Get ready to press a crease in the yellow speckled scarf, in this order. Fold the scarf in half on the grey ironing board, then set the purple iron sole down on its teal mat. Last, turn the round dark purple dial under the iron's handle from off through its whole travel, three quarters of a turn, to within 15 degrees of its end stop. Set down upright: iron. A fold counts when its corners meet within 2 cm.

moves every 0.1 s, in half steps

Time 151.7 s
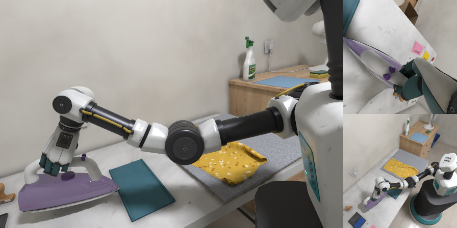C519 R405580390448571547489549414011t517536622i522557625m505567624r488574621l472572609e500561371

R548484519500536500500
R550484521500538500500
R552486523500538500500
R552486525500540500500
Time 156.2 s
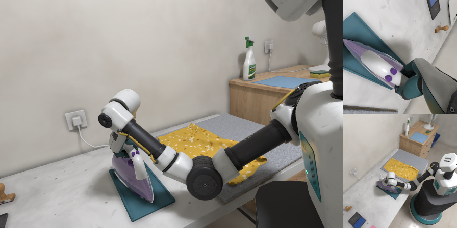C519 R452590417528576559416549477008t514536623i521555624m504563624r488573621l472574609e511588371

Rt500498500i500503500m500503500r500503500l500502500
R502498498500500498500t500496500i500505500m500505500r500505500l500504500
Rt500488501i500512501m500511501r500510500l499510500
Rt501475501i500526501m500519501r500518501l501515499
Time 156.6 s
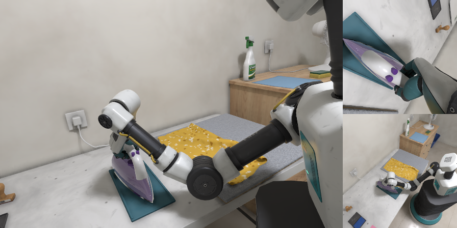C519 R452590417529576559417550477016t513532623i521559624m504568624r488577621l472578609e511588371

Rt501476501i500522501m500517501r500516500l501513498
Ri500517500m500511501r500508500l501504499
Ri500511500m500505500r500498500
Ri501511500r500495500l499500500
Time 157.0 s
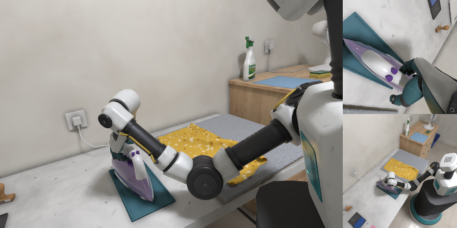C519 R452590417529576559417550477062t514507624i520581625m504587625r488593622l474588609e511588371

Ri501512499
R500500498500500500500i501512499r500498500
Ri501513499
Ri501513499
